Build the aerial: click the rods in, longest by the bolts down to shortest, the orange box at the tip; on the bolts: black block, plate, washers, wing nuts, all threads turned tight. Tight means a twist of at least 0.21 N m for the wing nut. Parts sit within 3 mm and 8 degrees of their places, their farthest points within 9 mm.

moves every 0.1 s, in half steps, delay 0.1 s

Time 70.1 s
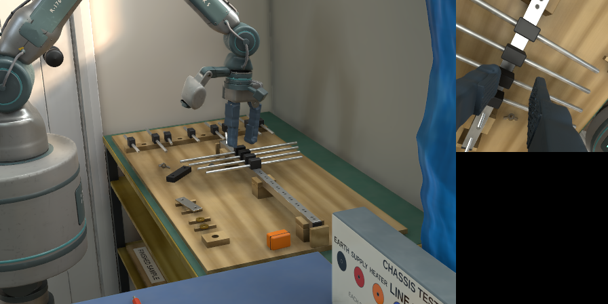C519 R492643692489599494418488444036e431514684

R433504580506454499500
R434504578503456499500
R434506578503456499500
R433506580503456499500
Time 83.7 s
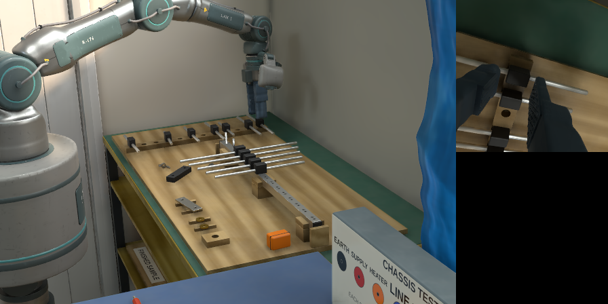C519 R513655787503600491536491407037e440564734

R498496492
hold
hold
hold
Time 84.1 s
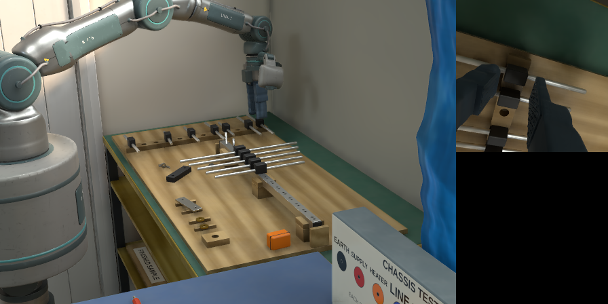C519 R513654786503600491536491407037e440564734

R499508502501502498500
R499520504
R499528504501502498500
R498526503
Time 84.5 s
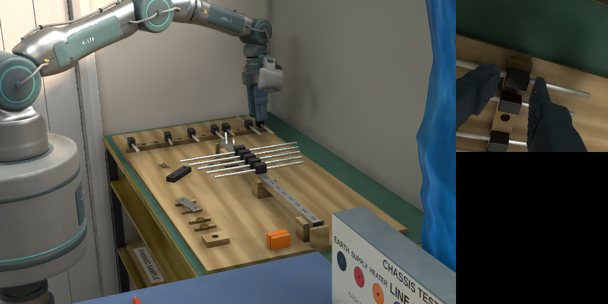C519 R513657787503600492535491407037e440565734

R497514501
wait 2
R497502498500500500490
R497502498500500500490
R497502498500500500490
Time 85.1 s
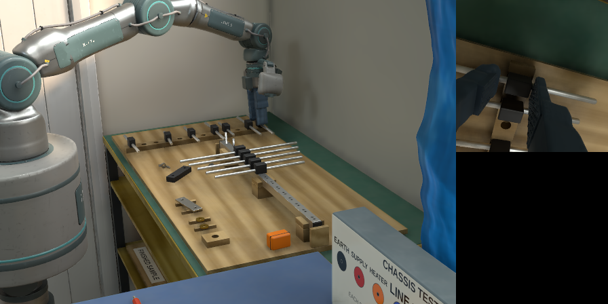C519 R513660788504600492535491407037e441567735

hold
R496504495500500500490
R496502495500500500490
R496502495500500500490
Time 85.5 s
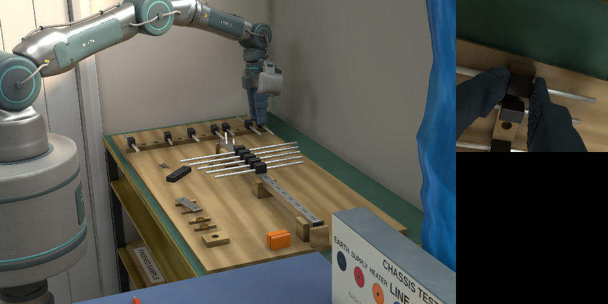C519 R513660788504600492535491407027e441567735

hold
hold
hold
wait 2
R499480494
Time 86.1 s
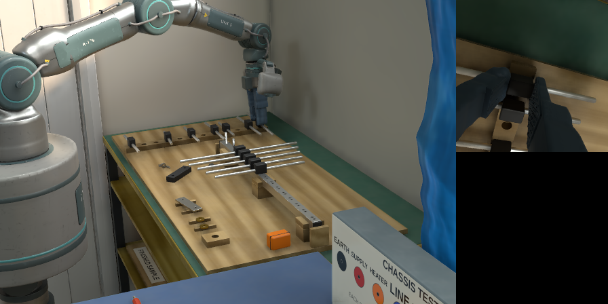C519 R513660788504600492535491407026e441567735

R499456487499502502500
R499440458500514500500
R493444423500526500500
R494460397502536501500
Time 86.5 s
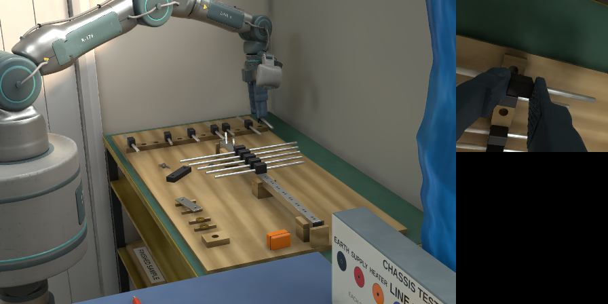C519 R513652783504600492529491405026e440561733

R494474386501540503500
R495486381499542502500
R495486381497542501500
R494484383497542501500
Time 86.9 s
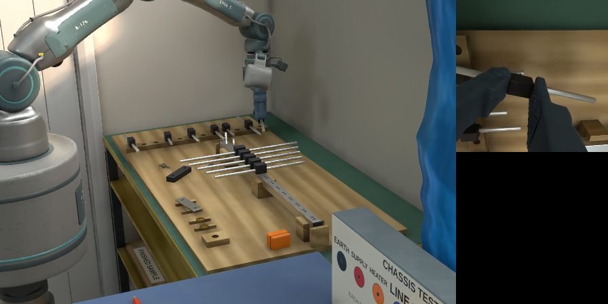C519 R512648764501600492506492400026e440543721

R494486383499542502500
R494486383499540502500
R495486381499540502500
R495484384498542499500
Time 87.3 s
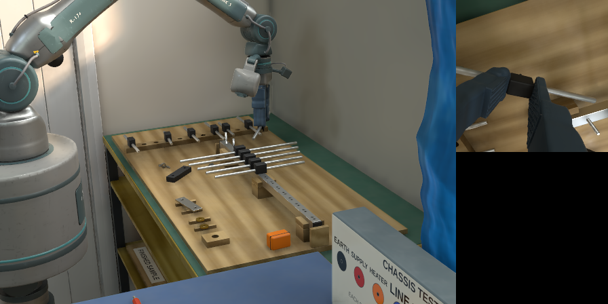C519 R511646738498600492474492404026e439533709

R495486384498542499500
R494486383499542502500
R495486381499540502500
R495486384499540502500
